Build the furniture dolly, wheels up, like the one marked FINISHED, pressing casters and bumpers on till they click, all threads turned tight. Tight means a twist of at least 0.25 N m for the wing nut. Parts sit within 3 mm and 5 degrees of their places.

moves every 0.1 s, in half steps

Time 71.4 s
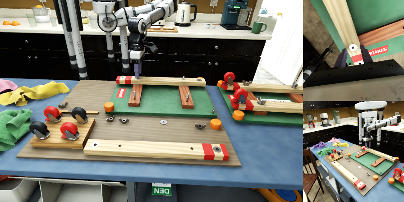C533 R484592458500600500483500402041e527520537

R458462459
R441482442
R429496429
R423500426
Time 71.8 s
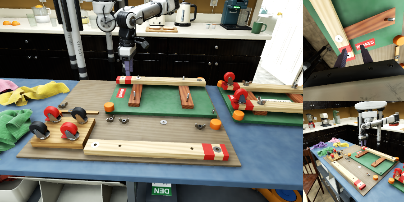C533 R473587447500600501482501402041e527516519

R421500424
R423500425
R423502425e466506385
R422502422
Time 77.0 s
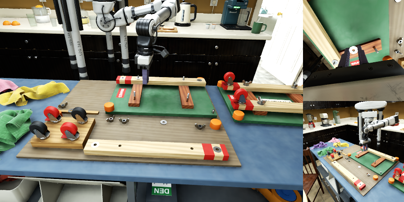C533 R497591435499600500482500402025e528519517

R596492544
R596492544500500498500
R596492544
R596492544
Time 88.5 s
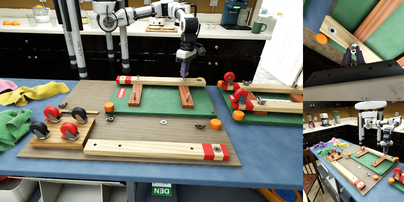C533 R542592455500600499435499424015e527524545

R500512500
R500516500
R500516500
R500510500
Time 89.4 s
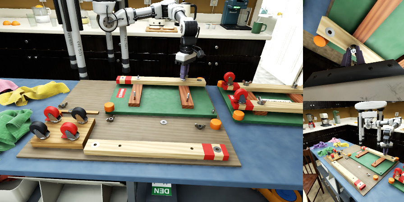C533 R542595455500600499429499429015e527526545

R500502500500564500500
R500502500500578500500
R500502500502584500500
R500502498500582500500
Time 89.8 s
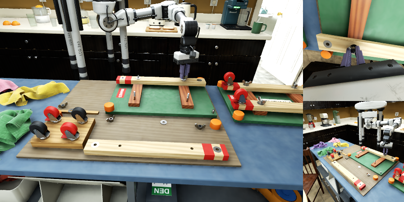C533 R542595456500600499403500475015e527528545

R498502498500574500500
R498502498500554500500e502514498
R498502498500534500525
R498502498500518500500
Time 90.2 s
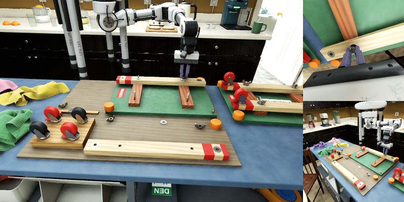C533 R542595456500600499401500515015e527530545

hold
hold
hold
hold
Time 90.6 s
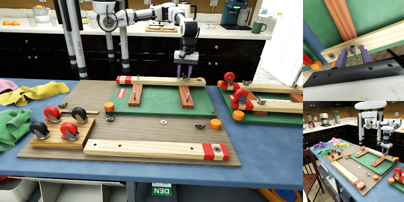C533 R542596455500600499402500519040e527530545

hold
hold
R510486500
R518476501500498500500
R518482515500490500500
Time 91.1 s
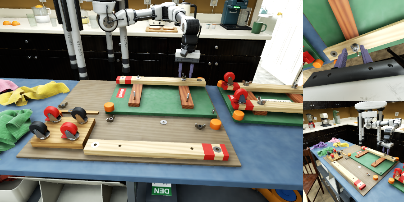C533 R544593455500600499402500518040e527529545

R515496531500480500500
R523502530500474500500
R532502517500472500500
R532500505500472500500
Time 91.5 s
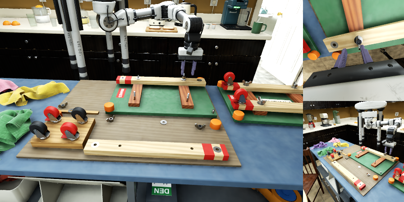C533 R548593460499600499400499501041e526528549

R529500495500472498500
R520500475500472498500
R511500459500472498500
R500500462500472500500
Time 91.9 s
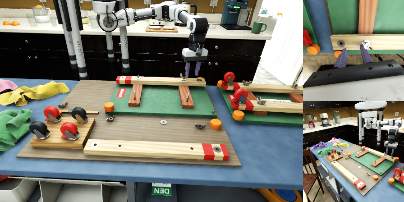C533 R553593456500600500402500481040e528528544

R490500474500474500500
R478500486500474500500
R467498492500474500500
R463500506500474500500
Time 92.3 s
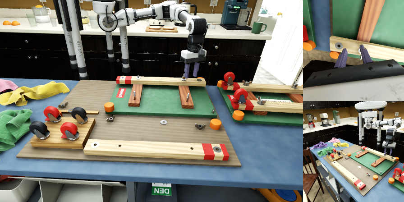C533 R549593453500600500408500462039e528527541

R466500521500472502500
R471502538500472502500
R476502545500474502500
R491500543500474500500
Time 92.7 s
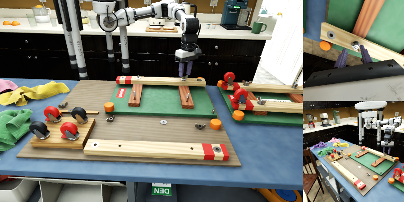C533 R543593459500600500417500444040e526525548

R507500534500472500500
R518500525502472500500
R525500518502474500500
R534500502500474500500
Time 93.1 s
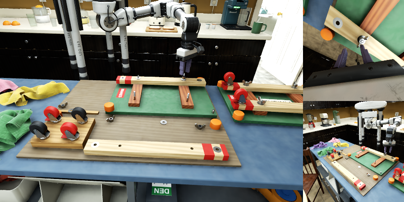C533 R545593464499600500428499431040e524524552

R537500484500472500500
R527500474500472500500
R517500472500472498500
R498500473500474498500
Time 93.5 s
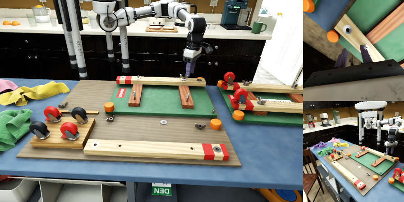C533 R551593460499600500446499416040e526524547

R482500473500474498500
R473502479498474500500
R465502490498474500500
R456502507500474500500
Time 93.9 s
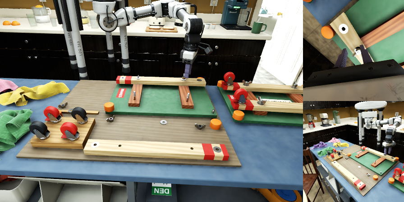C533 R546593457500600500463500407039e526523545

R450500518500474500500
R460500524500472502500
R477500527500472502500
R493500529500474502500
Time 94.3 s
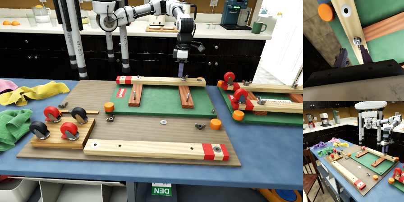C533 R539593461500600499482499402040e524521550

R503500531500474500500
R520500526502472500500
R534500514502472500500
R538500502500474500500
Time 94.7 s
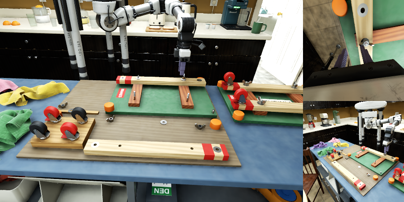C533 R541593465499600500502500400040e523520553

R535500496500472498500
R524500480500472498500
R509500469500474498500
R495500469500474500500e509504473
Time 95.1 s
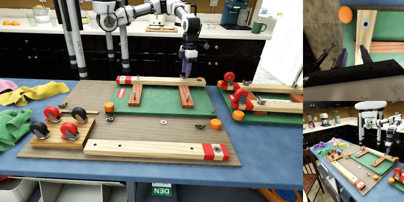C533 R546593463499600500519500402039e525520549

R484502471498472500500
R466502474498472500500
R453500478500474500500
R452500486500476500500
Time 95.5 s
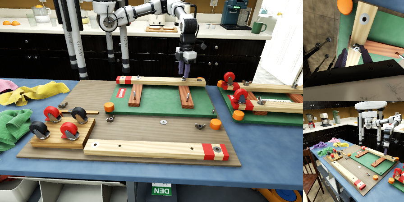C533 R542593458500600500539500408040e525519546

R462500500500474500500
R473500516500472500500
R480500525500474502500
R493500531500474502500
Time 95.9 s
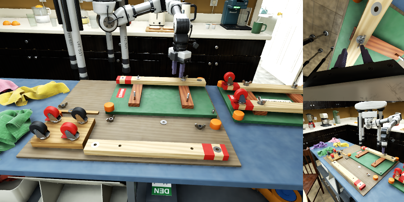C533 R534593459500600499558499418040e524516548

R511500532500472500500
R524500528500472500500
R531500523502474500500
R534500506502474500500
